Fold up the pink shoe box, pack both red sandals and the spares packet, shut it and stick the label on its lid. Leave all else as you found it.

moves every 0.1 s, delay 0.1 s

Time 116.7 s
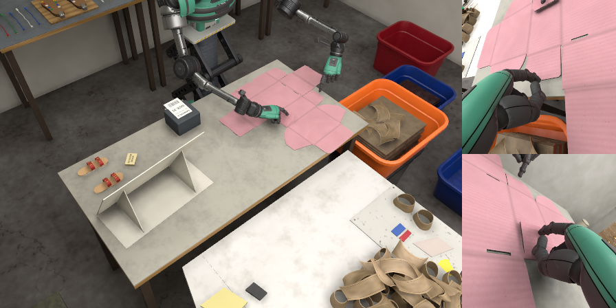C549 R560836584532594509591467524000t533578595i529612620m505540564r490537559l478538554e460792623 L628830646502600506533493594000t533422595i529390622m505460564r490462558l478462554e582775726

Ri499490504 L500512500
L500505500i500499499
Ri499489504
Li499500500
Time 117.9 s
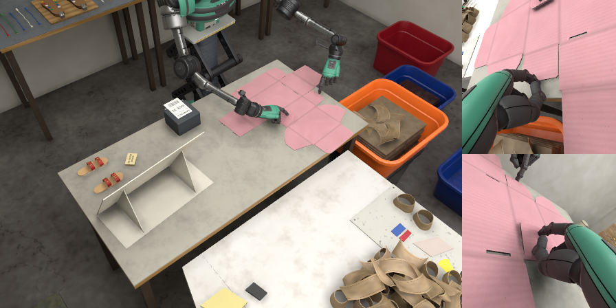C549 R561836584532594509591466524000t533578595i529611621m505540564r490537559l478538554e460792623 L625831644503600506532494594000t533422595i526396623m505460564r490462558l478462554e580777725

L498501498498501501500i504494498
L498501499493501503500i505493498
L498500500487500505500i505492497
L498500500483500506500i505491497
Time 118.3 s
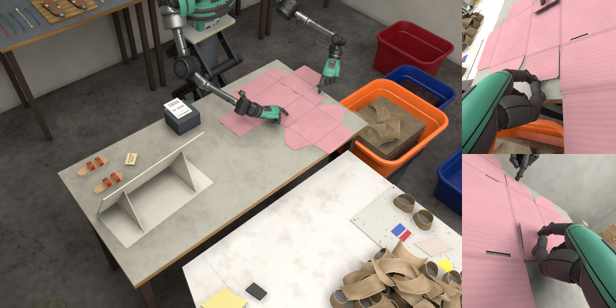C549 R561836584533594509591466524000t533578595i529610621m505540564r490537559l478538554e460792623 L625832643500600499532501595000t533422595i527397623m505460564r490462558l478462554e580778726

L497500498480501507500i504490497
L494500495481501507500i504488496
L492499492483501506500
L489497488486501505500i505487495
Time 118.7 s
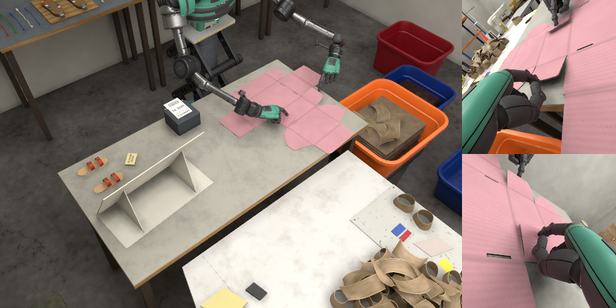C549 R561835584533594509591466524000t533578595i527608622m505540564r490537559l478538554e460792623 L623831642491595471531531590000t533422595i528397623m505460564r490462558l478462554e577783731

Ri500490503 L487496486489501504500i505486495
R500510502 L483495483493501503500i505485494
Ri502493502 L481495481i505484493e495506501
Ri503494502 L478497479i504489494e496504500
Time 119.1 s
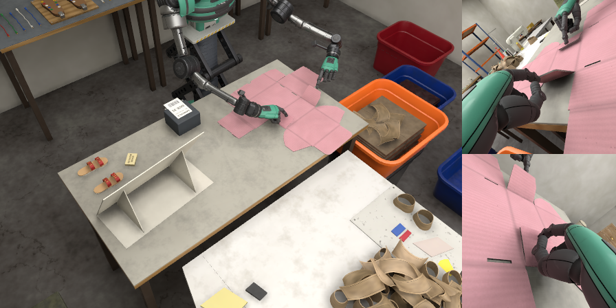C549 R560835584534594509591465523000t533578595i525606623m505540564r490537559l478538554e460792623 L618827637486590459529544585000t533422595i532380616m505460564r490462558l478462554e574786731

Ri503495501 L479497479504500499500i502497499e496503499
Ri504494502 L479498478506500498500i500505503e496502495
Ri504494502 L477501478507500498500i498507504
Ri504494502 L478507478507500497500i497509505
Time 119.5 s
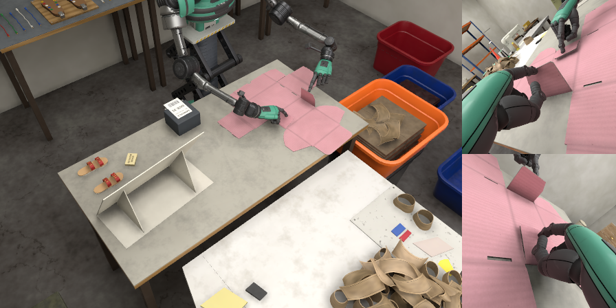C549 R560835583534594509591465523000t533578595i527608622m505540564r490537559l478538554e459792623 L610825629487592463530539587000t533422595i533376614m505460564r490462558l478462554e573787730

Ri503494502 L480515480507500497500i497509505
L484524484505500498500i497509505
L489528489i497510505
Ri502493502 L494519494i498506503
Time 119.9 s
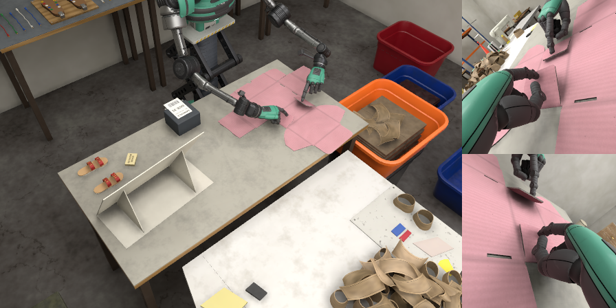C549 R560836583533594509591466523000t533578595i529610621m505540564r490537559l478538554e460792623 L602833622490595471531531590000t533422595i530384619m505460564r490462558l478462554e570788725

Li498506503
L501501499
Li499503501
hold
R500505502 L502499501
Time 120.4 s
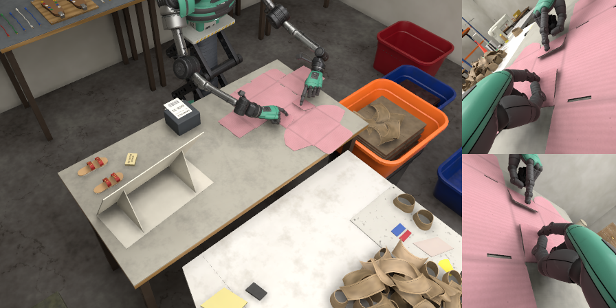C549 R560836583533594509591466523000t533578595i529610621m505540564r490537559l478538554e460792623 L601835621490595471531531590000t533422595i529389621m505460564r490462558l478462554e569788723

R496492497499498504500 L506486505501499500500i499503501
R491477490498497504500 L511472511502499500500i500504501
R485468482498498505500i500495502 L518469518504499498500
R478470477498499507500i499500500 L523476523507500497500
